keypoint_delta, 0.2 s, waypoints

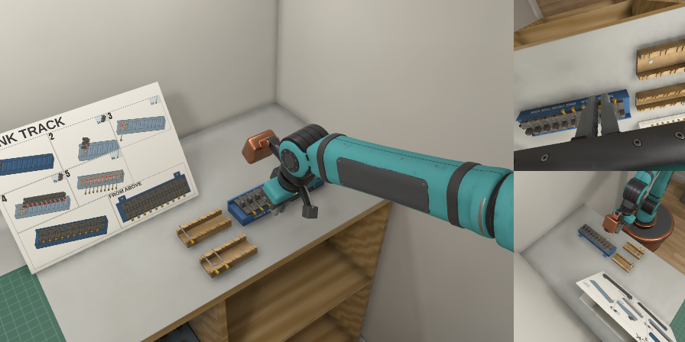R 44 747 770, -21 94 28, -81 -1 -59, 6. Camera 824, 0 64 77, 100 0 0

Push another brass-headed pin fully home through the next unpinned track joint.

R570514523497499498507499505
